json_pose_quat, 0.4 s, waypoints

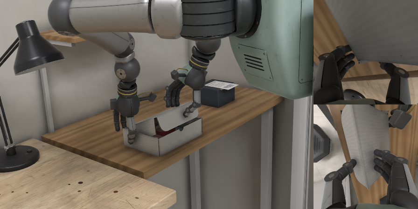R 550 41 118, 27 31 -91, 90 25 36, 42, tips 0 -33 145, 23 28 147, 0 28 147, -23 28 147. L 607 205 51, 27 -4 -96, -95 14 -27, 55, tips 0 37 145, 23 -38 147, 0 -36 146, -23 -36 146. Base. Camera -717 738 616, 85 -41 -32, -45 -89 -6
{"right": {"position": [0.550, 0.041, 0.118], "rotation": [0.018, 0.575, 0.790, 0.212], "gripper": 0.042, "thumb": [0.000, -0.033, 0.145], "index": [0.023, 0.028, 0.147], "middle": [0.000, 0.028, 0.147], "ring": [-0.023, 0.028, 0.147]}, "left": {"position": [0.607, 0.205, 0.051], "rotation": [0.090, -0.647, 0.751, -0.102], "gripper": 0.055, "thumb": [0.000, 0.037, 0.145], "index": [0.023, -0.038, 0.147], "middle": [0.000, -0.036, 0.146], "ring": [-0.023, -0.036, 0.146]}, "base": [0.000, 0.000, 0.000]}

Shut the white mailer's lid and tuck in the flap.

{"right": {"position": [0.558, 0.044, 0.105], "rotation": [0.018, 0.575, 0.789, 0.214], "gripper": 0.028, "thumb": [0.000, -0.028, 0.145], "index": [0.023, 0.029, 0.146], "middle": [0.000, 0.028, 0.146], "ring": [-0.023, 0.027, 0.147]}, "left": {"rotation": [0.089, -0.646, 0.751, -0.102], "thumb": [0.000, 0.038, 0.145], "index": [0.023, -0.035, 0.147]}}
